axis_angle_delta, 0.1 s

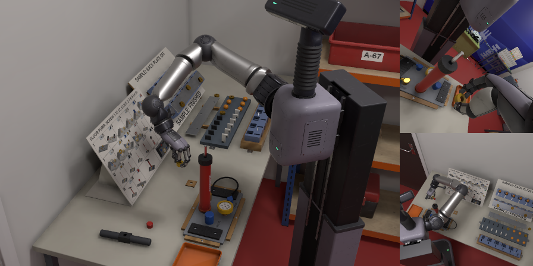R 386 -137 245, 0 2 -100, -58 82 1, 17, tips 13 23 105, 20 52 105, 5 53 105, -8 35 48. Base. Camera 675 1062 1126, -24 -81 -53, -96 28 0

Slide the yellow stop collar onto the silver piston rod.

position: -2.9 -0.3 3.9; rotation: 0.01 0.02 1.00 12.5; gripper: 0.3; thumb: 0.1 0.8 -0.2; index: 0.0 -0.4 -0.1; middle: 0.0 -0.4 -0.1; ring: 0.0 0.0 0.0
